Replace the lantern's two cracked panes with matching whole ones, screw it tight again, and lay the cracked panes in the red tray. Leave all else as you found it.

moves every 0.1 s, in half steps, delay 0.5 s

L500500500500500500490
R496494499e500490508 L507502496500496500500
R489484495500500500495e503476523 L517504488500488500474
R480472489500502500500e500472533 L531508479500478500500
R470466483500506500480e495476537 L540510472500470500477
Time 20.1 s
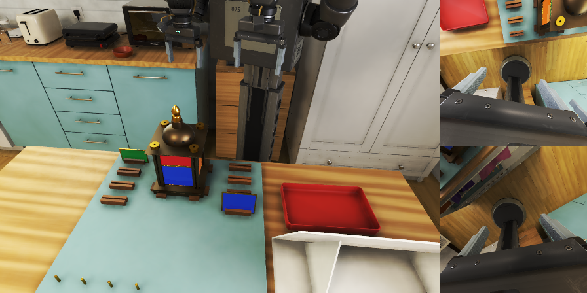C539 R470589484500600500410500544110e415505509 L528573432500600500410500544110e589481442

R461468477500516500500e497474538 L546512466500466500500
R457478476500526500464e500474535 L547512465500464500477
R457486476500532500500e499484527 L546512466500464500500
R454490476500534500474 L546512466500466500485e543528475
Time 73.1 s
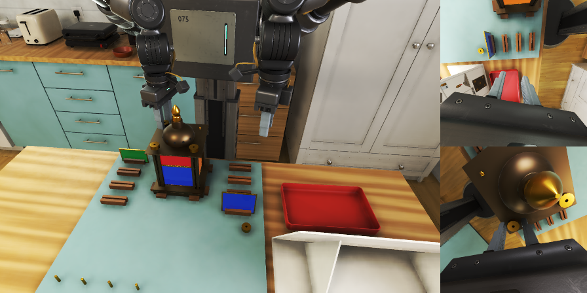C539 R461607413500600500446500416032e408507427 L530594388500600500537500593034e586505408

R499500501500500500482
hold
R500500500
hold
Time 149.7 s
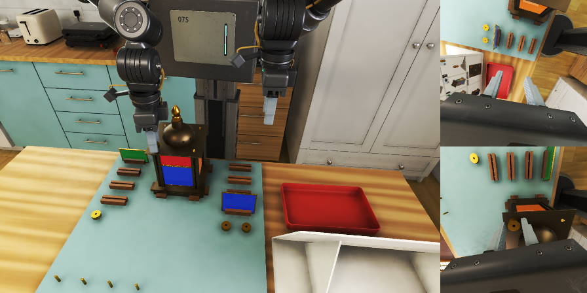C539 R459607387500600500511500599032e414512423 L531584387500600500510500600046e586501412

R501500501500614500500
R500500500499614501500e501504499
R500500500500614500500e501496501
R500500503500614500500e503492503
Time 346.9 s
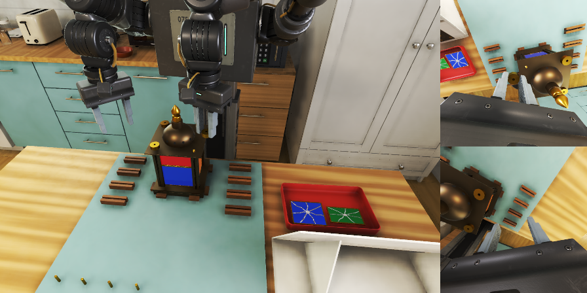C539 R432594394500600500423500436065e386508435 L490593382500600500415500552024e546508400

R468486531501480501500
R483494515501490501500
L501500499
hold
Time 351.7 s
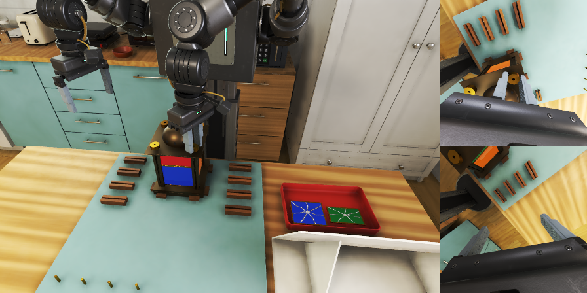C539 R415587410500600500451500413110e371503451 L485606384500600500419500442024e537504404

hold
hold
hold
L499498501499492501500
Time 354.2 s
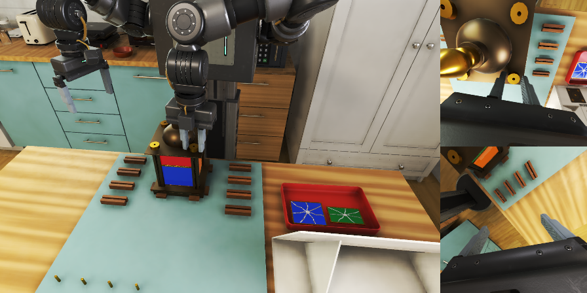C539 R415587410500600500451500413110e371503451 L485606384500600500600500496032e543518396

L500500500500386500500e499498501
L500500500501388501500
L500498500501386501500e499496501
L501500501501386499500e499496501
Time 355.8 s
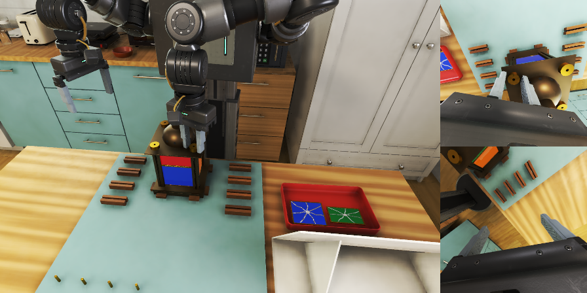C539 R415587410500600500451500413110e371503451 L485607384500600499413500549032e542518396

L500500500500546500500
L500500500500592500500
L500500500500612500500e495478511
L500500500500612500500
L500500500500614500500
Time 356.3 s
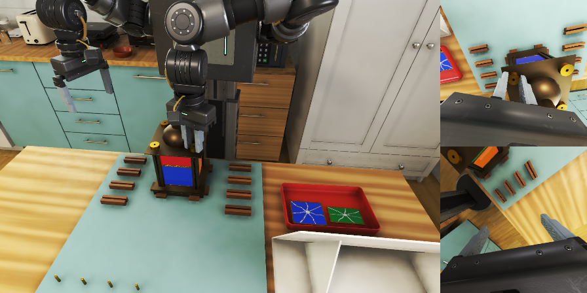C539 R415587410500600500451500413110e371503451 L485607384500600499413500549024e542518396

L500500500500614500500e493476513
L501500499500614500500
L501500499500614500500
L501500499499614499500e489478514
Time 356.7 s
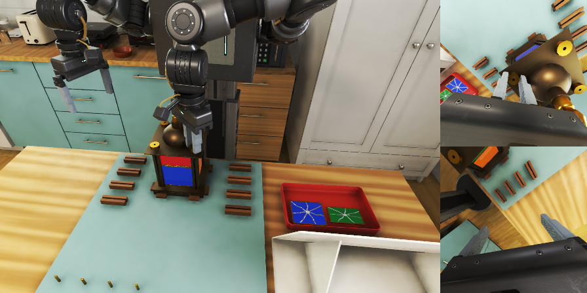C539 R415587410500600500451500413110e371503451 L484607384500600499457500590024e541514398

L501500499499614499500
L501500499499614499500
L501500499500612500500e486478517
L500500497500612500500
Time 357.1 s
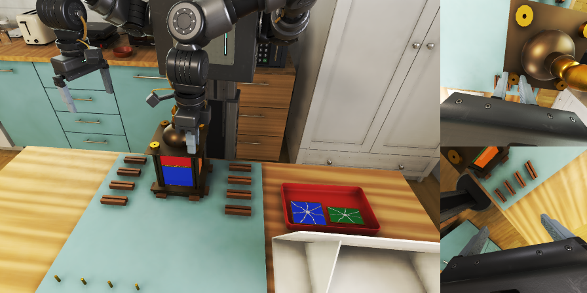C539 R415587410500600500451500413110e371503451 L484607385499600500537500593024e540510400

L500500497499612499500e495492506
L500500497497612500500
L500500497500614500500e501502499
L499500499500614500500
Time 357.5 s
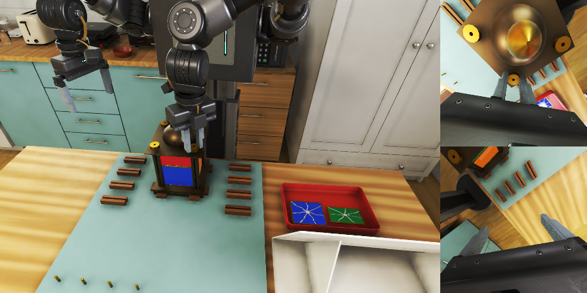C539 R415587410500600500451500413110e371503451 L485607385500600500594500535024e538506403

L499500499500614500500e503502497
L499500499499614501500
L499500499499612501500e504504496
L499500499500614500500
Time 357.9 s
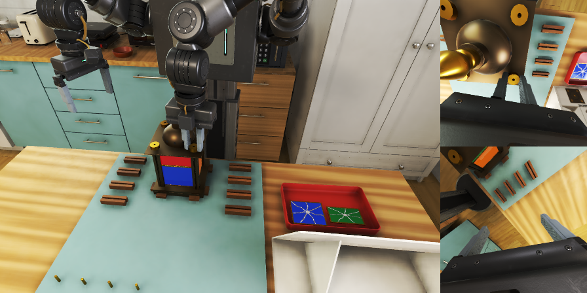C539 R415587410500600500452500413110e371503451 L485607385500600500590500457024e537505404

L499500499500614500500e501502499
L499500499500614500500
L499500499500616500500e501502499
L497500500500614500500
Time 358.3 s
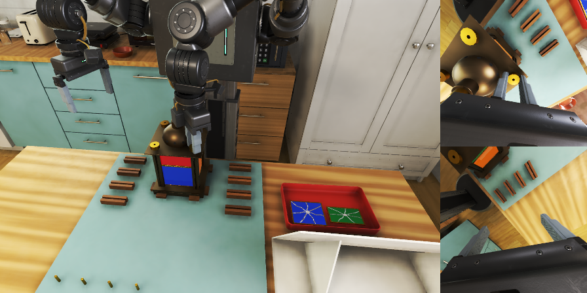C539 R415587410500600500452500413110e371503451 L485607384500600500530500405024e537505404

L499500501500614500500
L499500501500612500500
L499500501500606500514
L499500501500568500508
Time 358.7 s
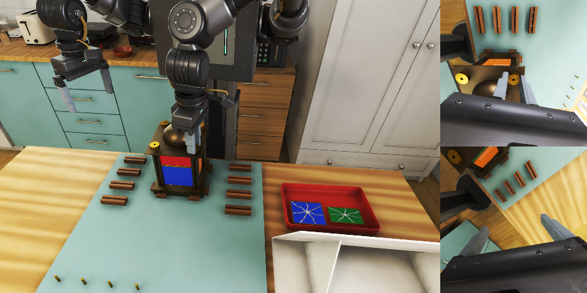C539 R415587410500600500451500413110e371503451 L485607384500600500441500419024e536504404

hold
L500500500500504500500
L500500500500492500500
L500500500500454500500
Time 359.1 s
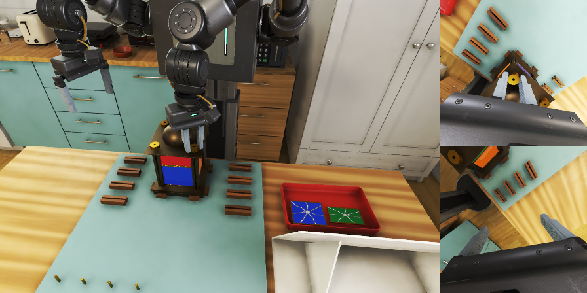C539 R415587410500600500451500413110e371503451 L485607384500600500401500486024e534502407

L501500501500412500500
L503500500500390500500
L501500499500386500500
L500500500500386500500
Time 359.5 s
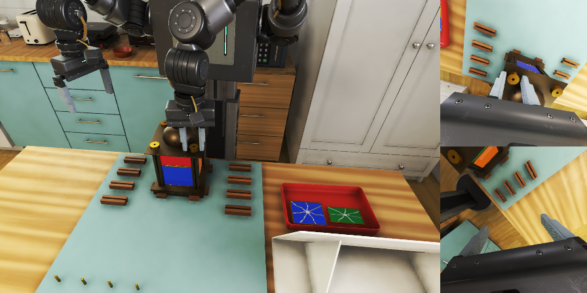C539 R415587410500600500451500413110e371503451 L485607384500600500400500497032e534501407

L500498500500386500500
L500500500500388500500e511516488
L500500500500386500500
L500500500500386500500
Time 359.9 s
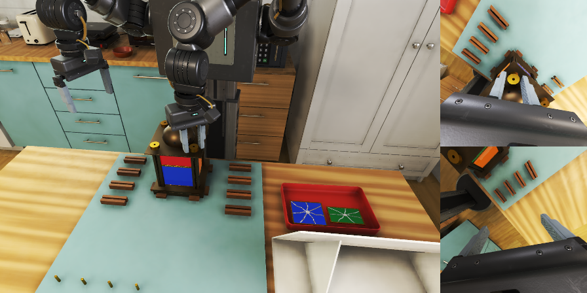C539 R415587410500600500451500413110e371503451 L485607384500600500420500440032e537505404

L500500500500386500500
L500500500500388500500
L500500500500386500500e507518490
L501500501500386500500
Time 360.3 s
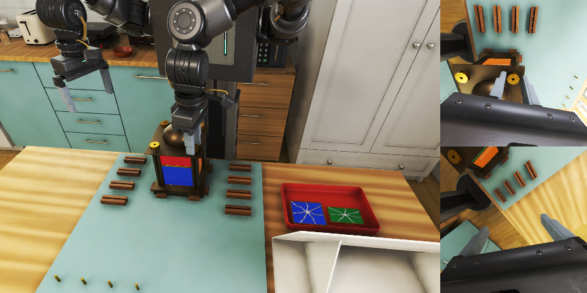C539 R415587410500600500451500413110e371503451 L485607384500600500490500401032e539509401

L501500501500386500500
L500500500500388500500
L500500500500386500500
L500500500500386500500e499504499
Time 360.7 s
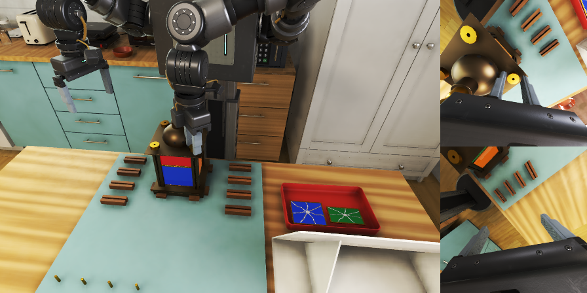C539 R415587410500600500451500413110e371503451 L485607384500600500566500425032e541514398

L500500500500388500500e497494503
L499500501500388500500e496498502
L499500501500386500500e497496503
L500500500501386501500
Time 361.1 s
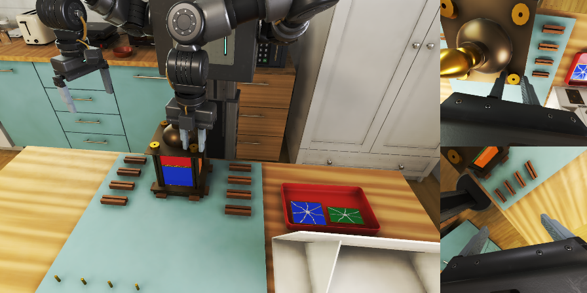C539 R415587410500600500451500413110e371503451 L485607384499600499600501508032e543519395

L501500499501388501500e500500500
L503500500501386501500e499496501
L501498501500386500500e497498500
L500500503500386500500e497498500
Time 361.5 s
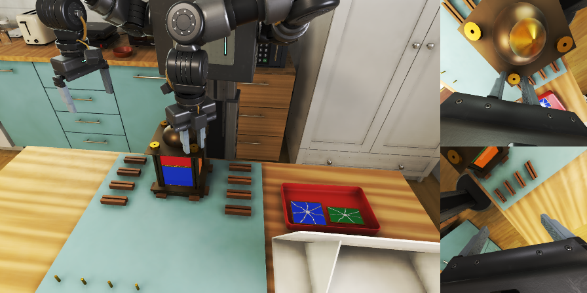C539 R415587410500600500451500413110e371503451 L484607384500600499562501578032e542518396

L499500501500386500500
L500500500501386501500e501512496
L501500499501394501500
L501500499500432500500
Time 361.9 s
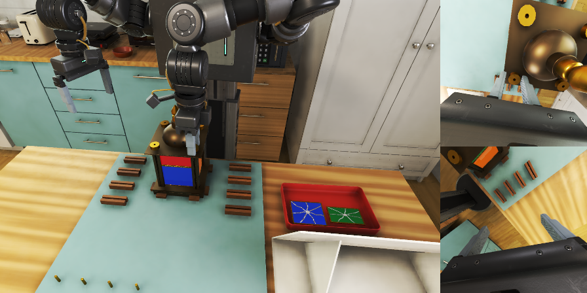C539 R415587410500600500451500413110e371503451 L485607384500600499495501600032e543518396

L500500500500472500500
hold
L500498503500500500483
hold
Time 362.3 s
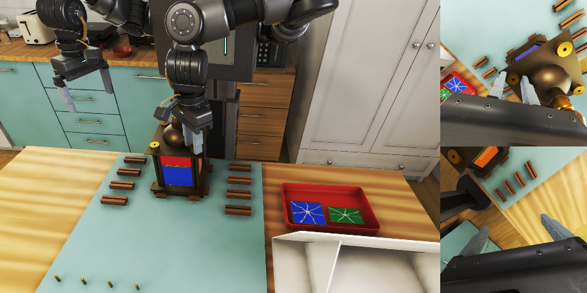C539 R415587410500600500451500413110e371503451 L485607384500600499418500558032e543520395

L500500500
hold
hold
hold
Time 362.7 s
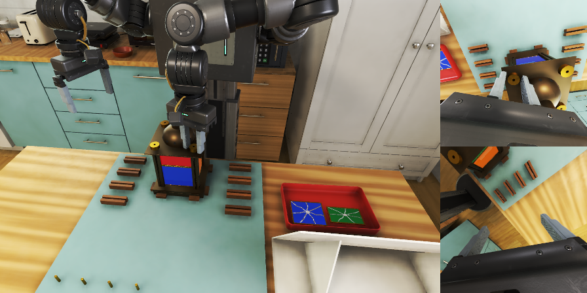C539 R415587410500600500451500413110e371503451 L485607384500600499412500547032e543521395

L500500500500502500490
L500500500500508500500
L500500500500546500500
L500500500500588500500e496484507
